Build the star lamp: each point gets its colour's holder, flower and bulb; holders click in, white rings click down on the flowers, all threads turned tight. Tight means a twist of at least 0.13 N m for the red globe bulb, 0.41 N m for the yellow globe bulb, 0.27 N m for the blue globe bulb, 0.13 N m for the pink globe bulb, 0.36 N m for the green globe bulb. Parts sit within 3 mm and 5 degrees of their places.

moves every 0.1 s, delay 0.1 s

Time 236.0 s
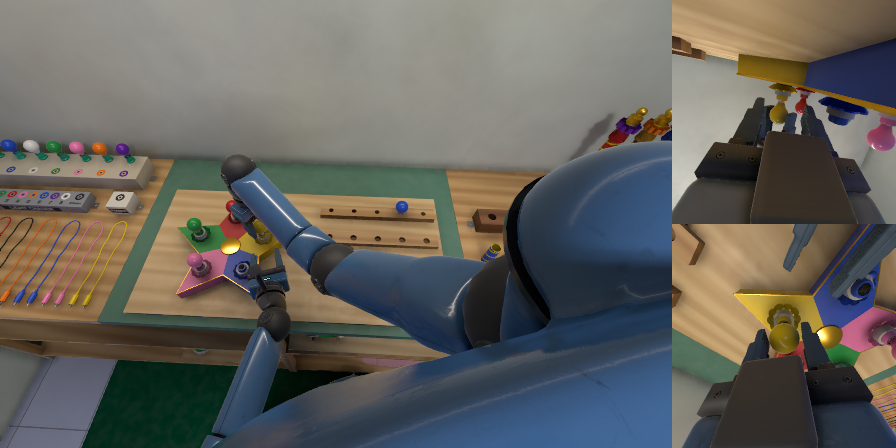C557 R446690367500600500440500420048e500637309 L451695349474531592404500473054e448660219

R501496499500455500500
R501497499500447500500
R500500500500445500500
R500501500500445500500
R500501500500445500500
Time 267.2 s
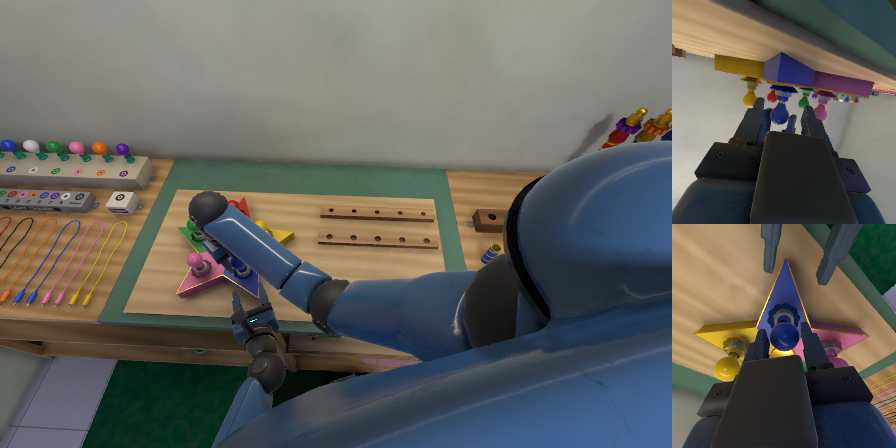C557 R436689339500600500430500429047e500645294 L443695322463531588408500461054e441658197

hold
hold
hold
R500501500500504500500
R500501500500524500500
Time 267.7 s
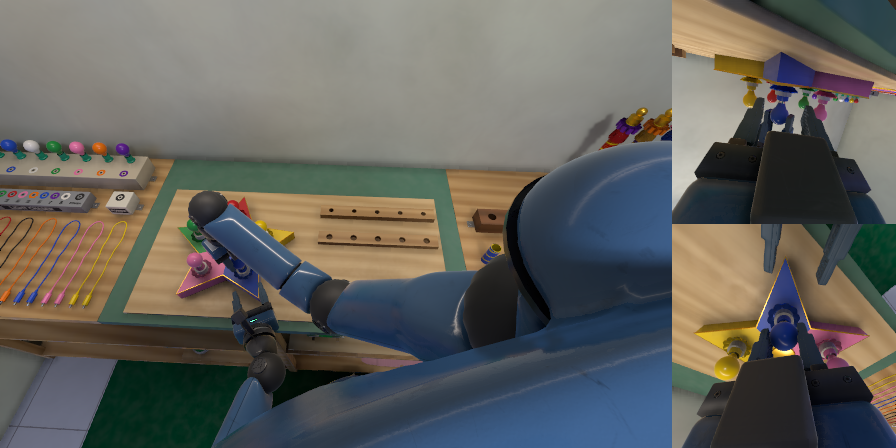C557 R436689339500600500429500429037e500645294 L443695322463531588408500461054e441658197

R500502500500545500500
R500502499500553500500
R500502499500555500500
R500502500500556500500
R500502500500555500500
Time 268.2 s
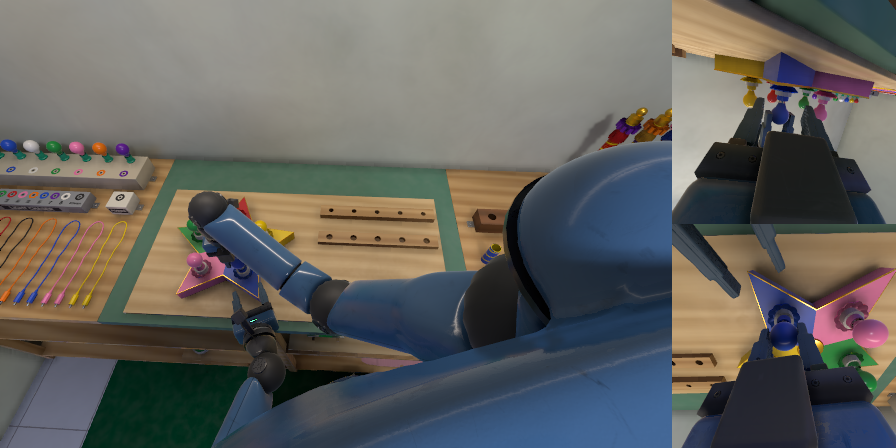C557 R436689339500600500400500509037e500645294 L443695322463531588408500461054e441658197

R500502500500555500500
R500502499499556500500
R500502499499556500500
R500502499500555500500
R500502499500555500500
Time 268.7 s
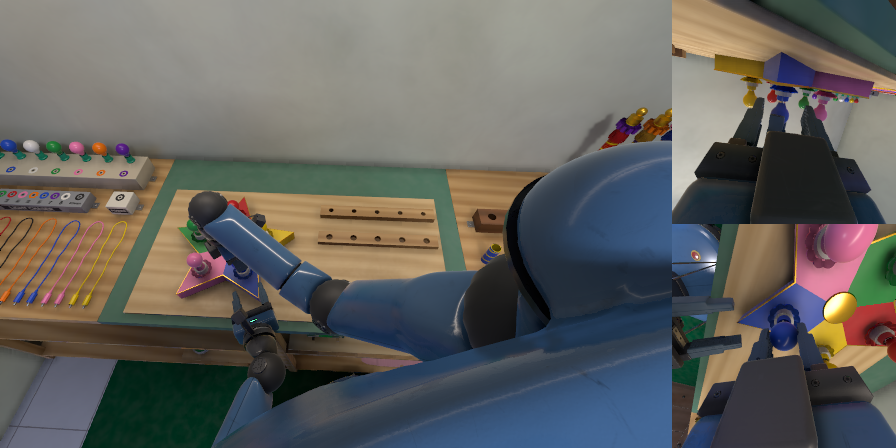C557 R436689339500600500460500592037e500645293 L443695322463531588408500461054e441658197

R500502500499556500500
R500502500499556500500
R500502499500555500500
R500502499500556500500
R500502500499556500500
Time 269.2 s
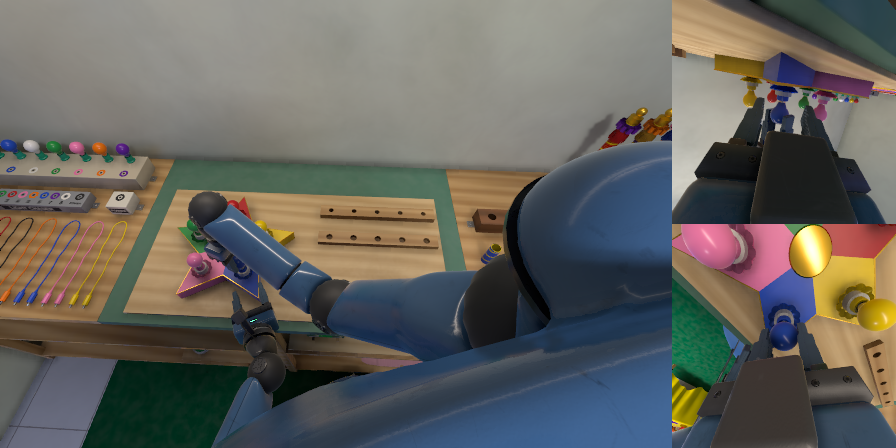C557 R436689339500600500560500580037e500645294 L443695322463531588408500461054e441658197

R500502500499555500500
R500502499500555500500
R500502499500556500500
R500502500500556501500
R500502500500555501500
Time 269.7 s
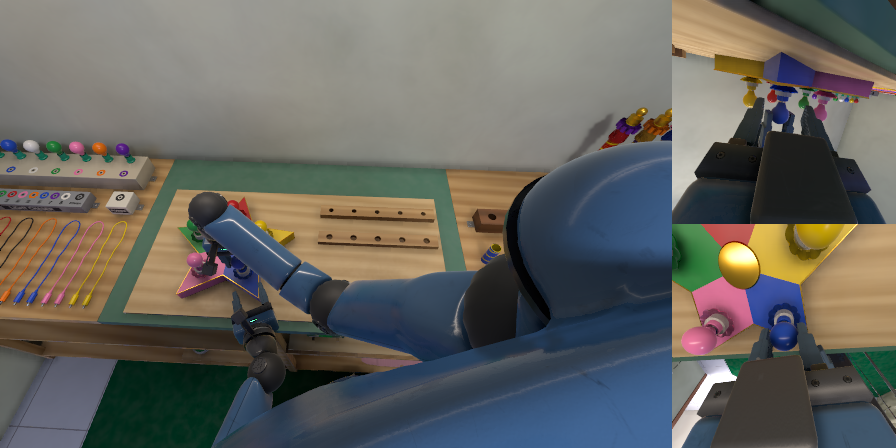C557 R436689339500600500599500486037e500645294 L443695322463531588408500461054e441658197

R500502500500555500500
R500502500500556500500
R500502500500556500500
R500502500500555500500
R500502500500555500500
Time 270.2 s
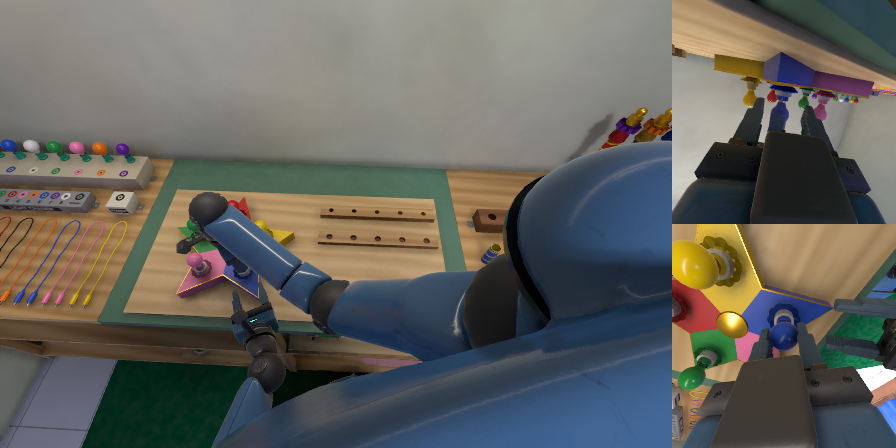C557 R436689339500600500536500407037e500645294 L443695322463531588408500461054e441658197

R500502500500555500500
R500502500500552500500
R500502500500532500500
R500501500500511500500
hold
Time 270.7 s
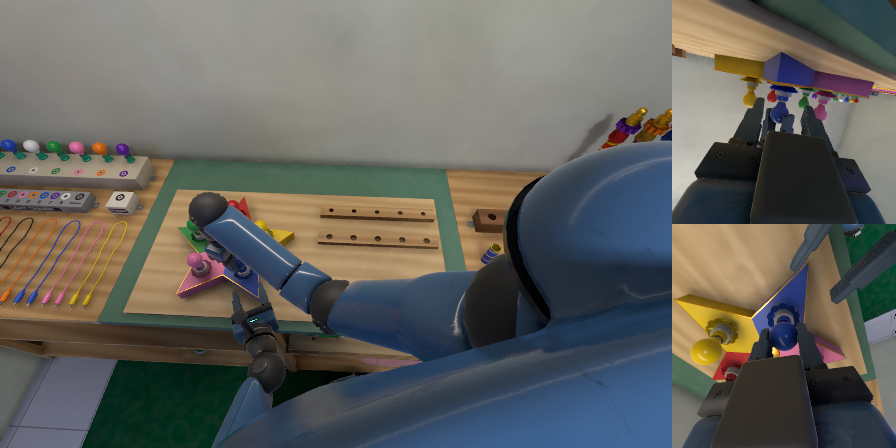C557 R436689339500600500457500410037e500645294 L443695322463531588408500461054e441658197

hold
R500501500500500500510
hold
hold
hold
R500501500500496500500
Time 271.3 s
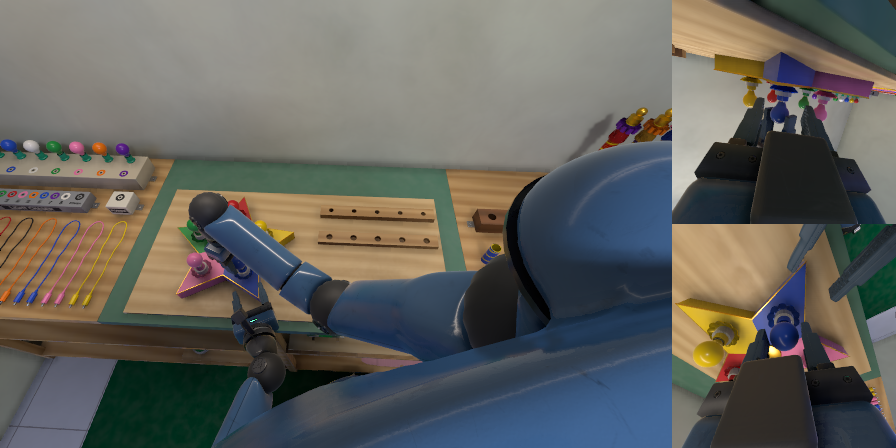C557 R436689339500600500457500410047e500645294 L443695322463531588408500461054e441658197

R500501500500476500500
R500501500500455500500
R500501500500447500500
R500501500500445500500
R500501500500445500500
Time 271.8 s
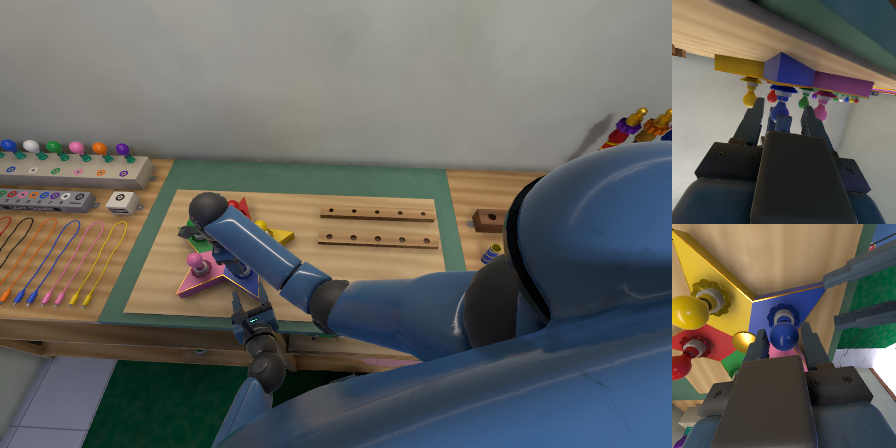C557 R436689339500600500532500405047e500645294 L443695322463531588408500461054e441658197

R500501500500444500500
R500501500500444500500
R500501500500445500500
R500501500500445500500
R500501499500445500500
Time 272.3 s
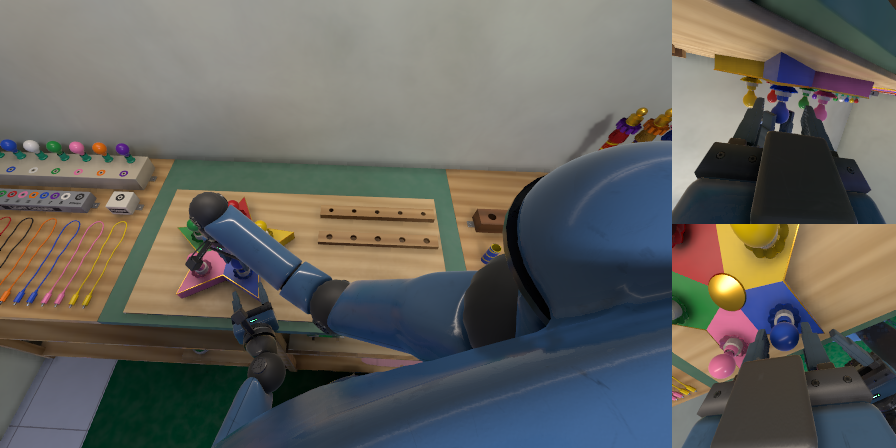C557 R436689339500600500598500482047e500645294 L443695322463531588408500461054e441658197

R500501499500445500500
R500501500500444500500
R500501500500445500500
R500501500500445500500
R500501500500444500500
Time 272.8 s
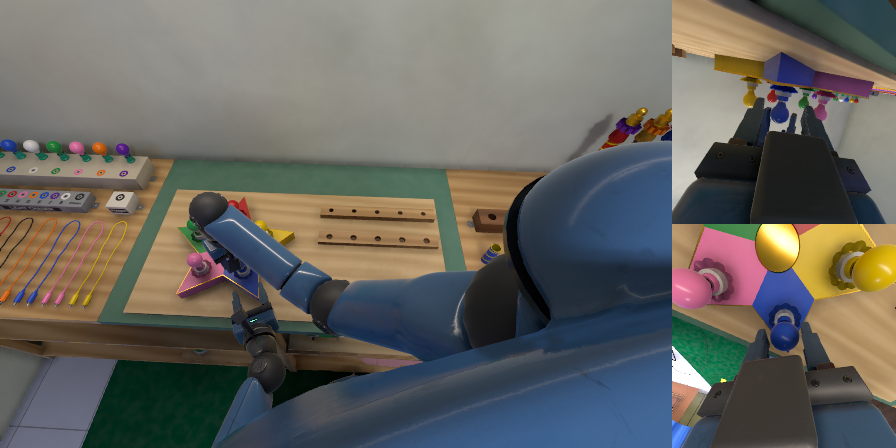C557 R436689339500600500563500577047e500645294 L443695322463531588408500461054e441658197

R500501500500445500500
R500501500500445500500
R500501500500444500500
R500501500500444500500
R501501500500445500500
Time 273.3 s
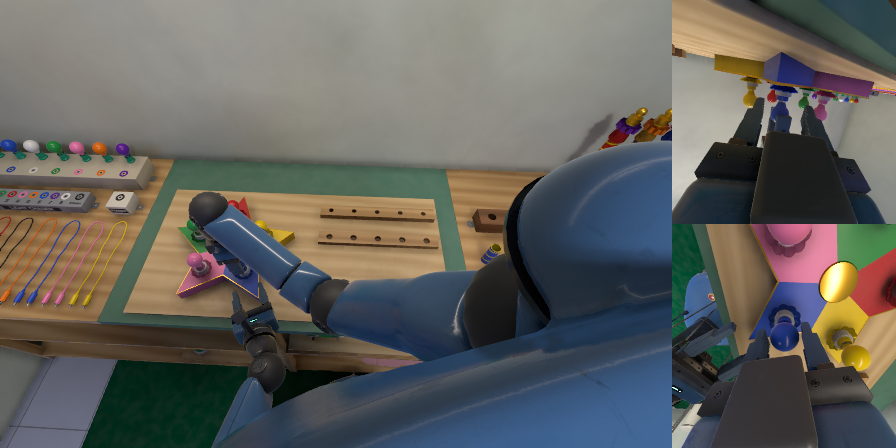C557 R436690339500600499463501593047e500645294 L443695322463531588408500461054e441658197

R500501500500445500500
R500501500501445500500 L499501502
R500501500501444500500 L493502515
R500501500500444500500 L488502528
R500501500500445500500 L486502533
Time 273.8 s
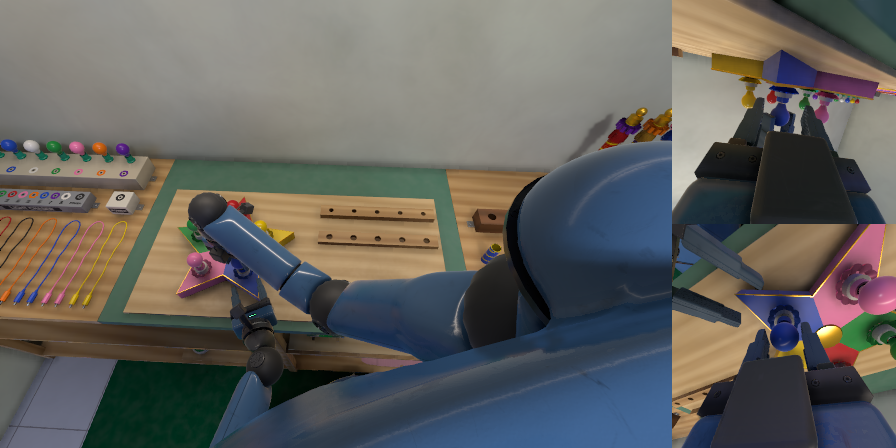C557 R436689339501600500401500513047e500645294 L440695329463530588408500461054e444659202

R500501501500445500500 L486504532
R500501500500444500500 L489504525
R500501500500448500500 L493504516
R500501499500468500500 L497503507
hold
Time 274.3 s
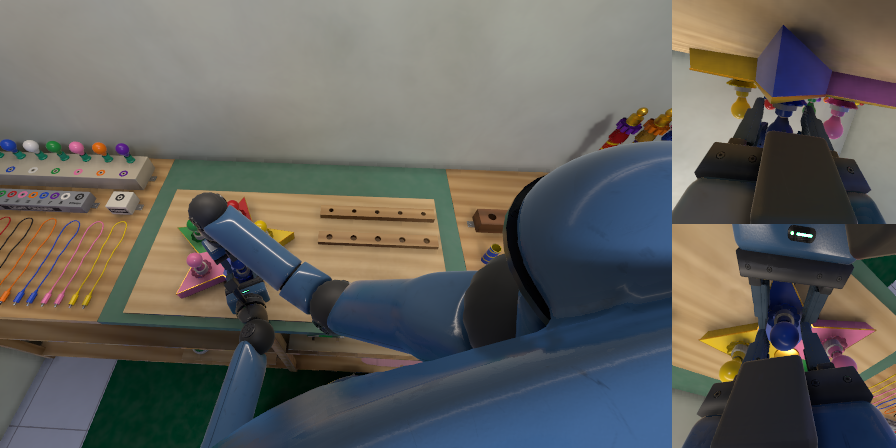C557 R436690339500600501429500429047e500645293 L435697340463531588408500461054e447660212

hold
R500501500500500500500
hold
R500501500500500500481 L500501500500500500469
hold
hold
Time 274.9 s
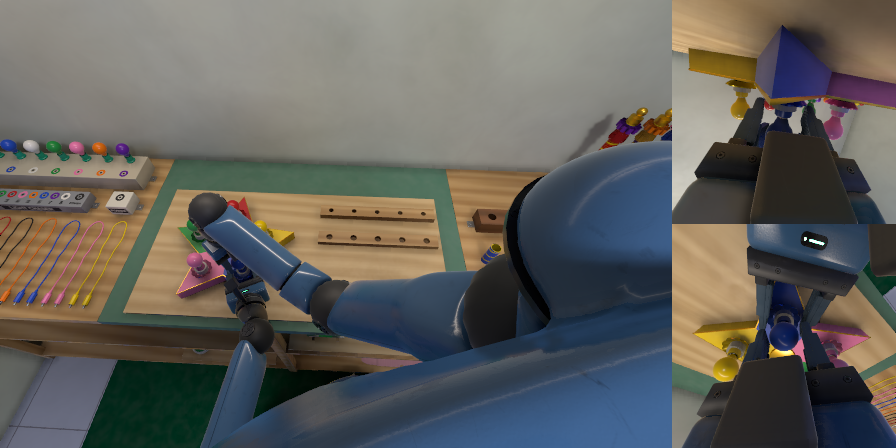C557 R436689339500600501430500429047e500645293 L435697340463531588408500461046e446660212

hold
L500501500
hold
L500502500
R500505500 L500505500
R501509500500501500500 L500509500
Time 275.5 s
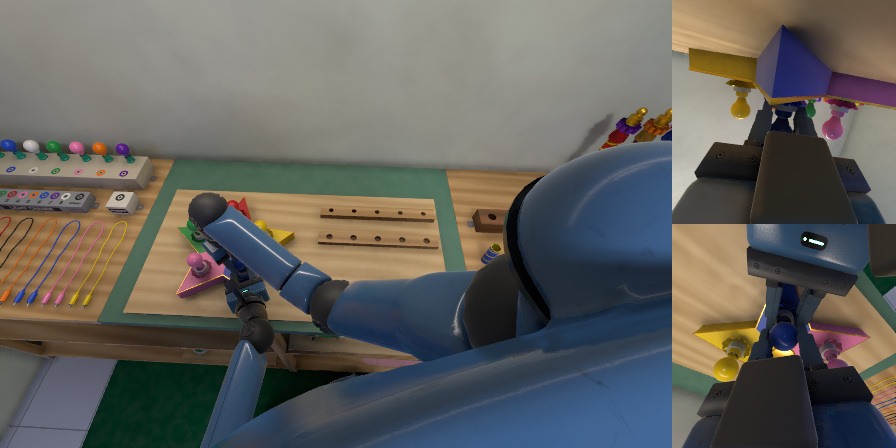C557 R436690339500600501430500429037e500645294 L435697341463530588408500461032e446660212

R501511500500505500500 L500511500
R501513500499511500500 L500512500
R500513500499521499500
R500513500499529499500 L500513500
R501513500499533500500
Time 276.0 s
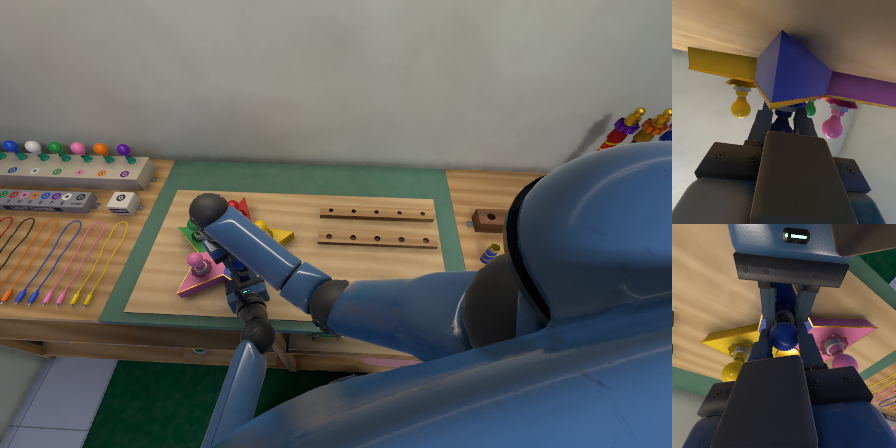C557 R435690340500600501415501447037e499645295 L434697342462528588408500461032e446660214

R501513500499535500500
R501513500499535500500
R500513500498533500500
R500513500498522499500
R500513500499510499500
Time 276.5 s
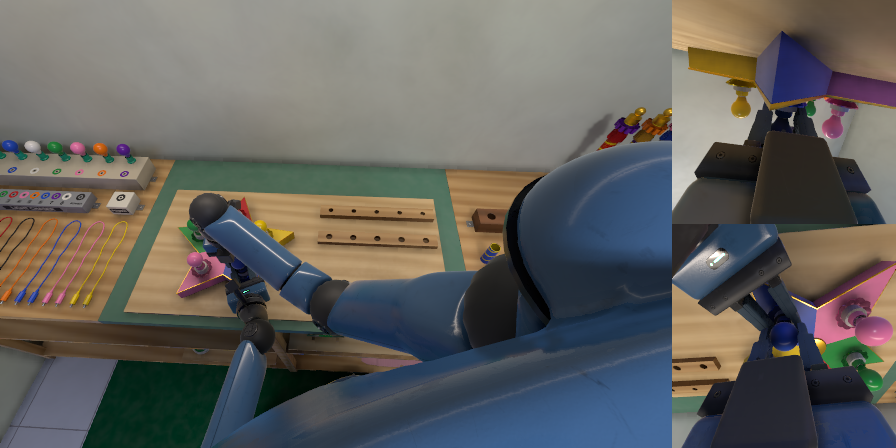C557 R435690340500600501400500502038e499645295 L434697342463528589408499461032e446660214

hold
R501513500
R501512500499502499532 L500511500497500498522
R501507500 L500508500
R500502500 L500504500
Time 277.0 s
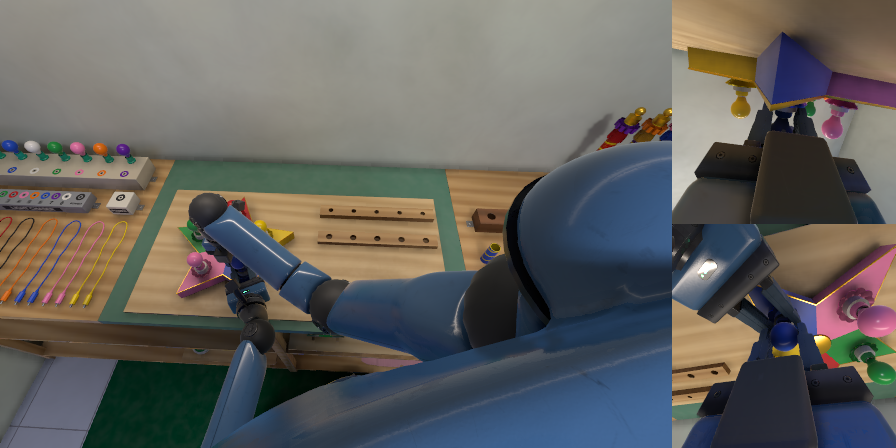C557 R435690340500600501400500506038e500645295 L435697341462528588408500461032e446660214

R499499501 L500503500
R500497500 L500501500
hold
hold
L500501500
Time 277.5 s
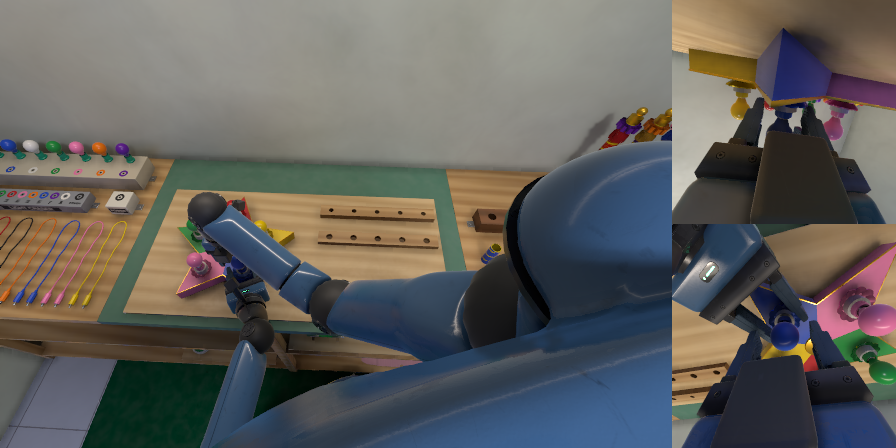C557 R436689339501600500400501507070e500645294 L435697341463531588408500461054e446660212

R499500501500500501500 L501501499
R500491502503500505500 L504500492
R501482502505500508500 L508499483
R505474502506500508500 L511499474
R511467504505500506500 L513499470
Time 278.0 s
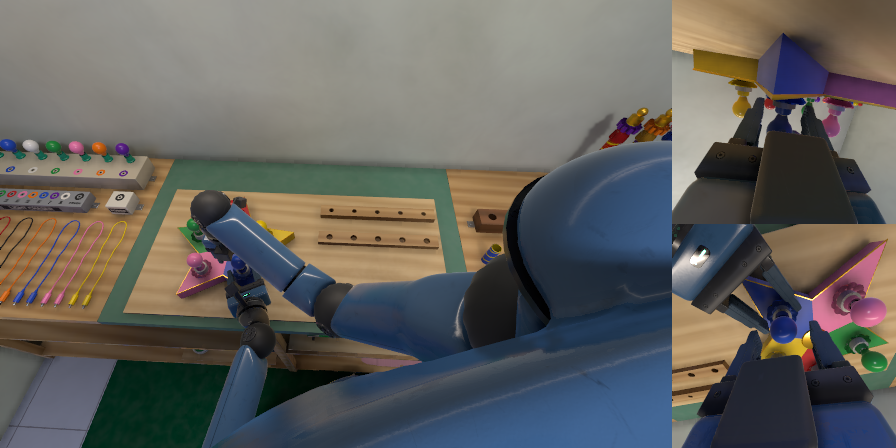C557 R436683339493600505401492507070e504647291 L438696335463531588408500461054e445659206

R522464508505500505500 L513500469
R531466511506500505500 L512498472
R535477512505500504500 L511488483503501499500
R533489511504500503500 L509476495506502499500
R524499508 L509463499508503498500
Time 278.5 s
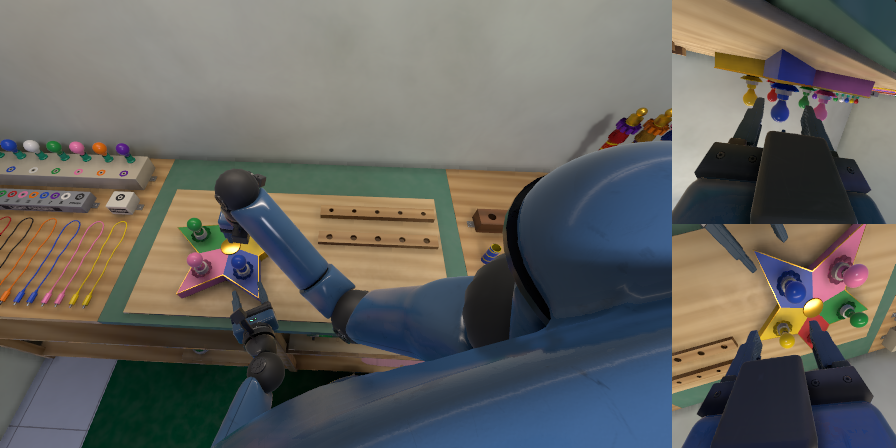C557 R450666345483597516402481506070e513652290 L444692322464529589408502462054e441658195

R514506505500500499500 L511454498510503497500
R506506502 L512451497511503496500
R502504500 L511453497510503496500
L508463497508503497500
R500501500 L506475498506502499500
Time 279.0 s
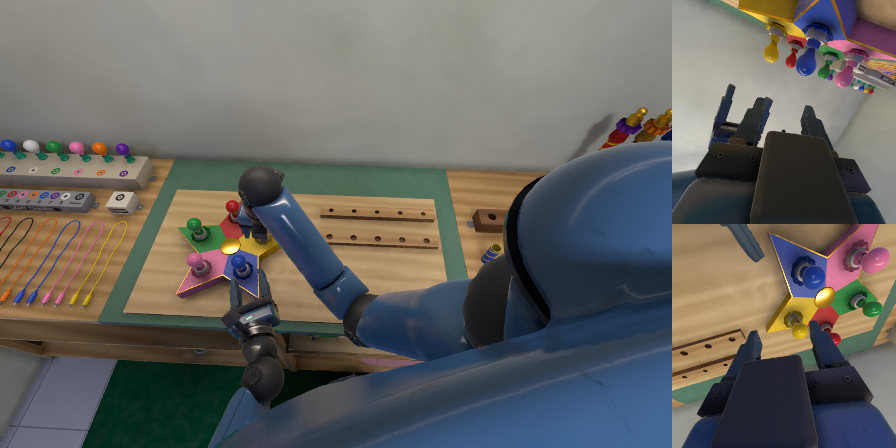C557 R456667346483597516402482506070e516653290 L450666321471514594406515469054e438656190

L504489499
L501498500501500500500
hold
hold
hold
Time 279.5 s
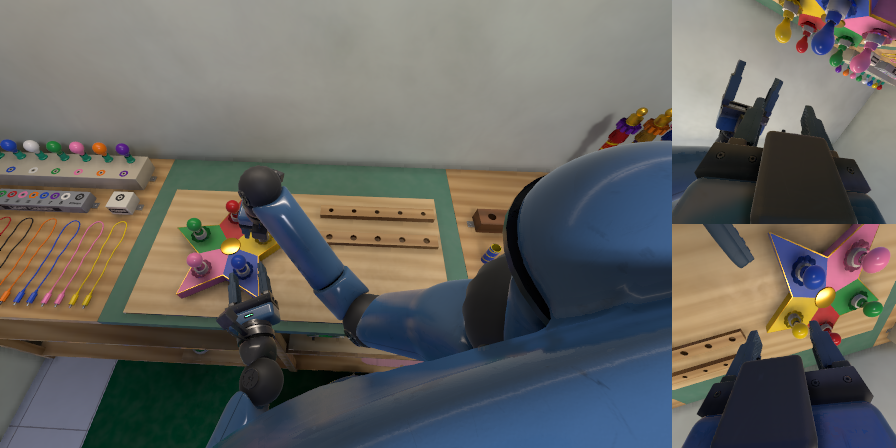C557 R456667346483597516402482506070e515653290 L451661320472511595406516470054e437656190

hold
hold
hold
hold
hold
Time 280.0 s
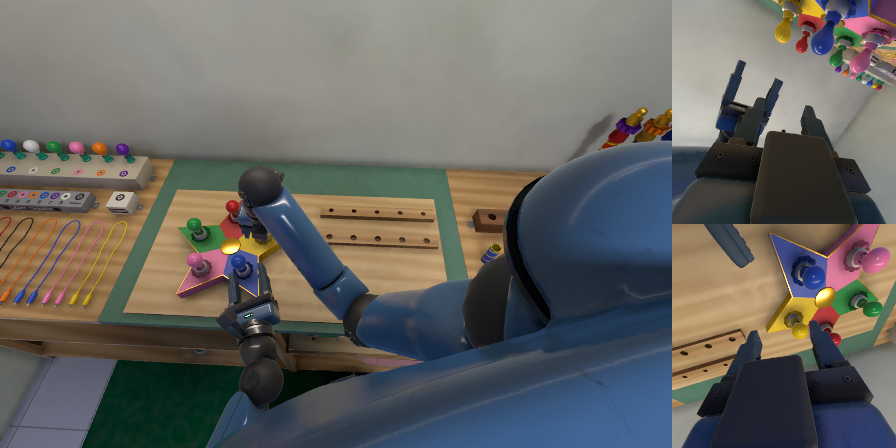C557 R456667346483597516402482506070e515653290 L451662320472511595406516470054e437656190

hold
hold
hold
hold
hold
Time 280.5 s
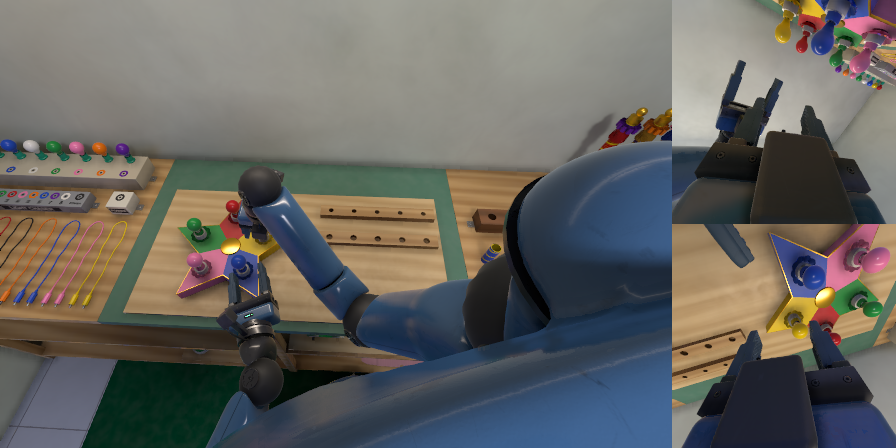C557 R456667346483597516402482506070e515653290 L451662320472511595406516470054e437656190

done
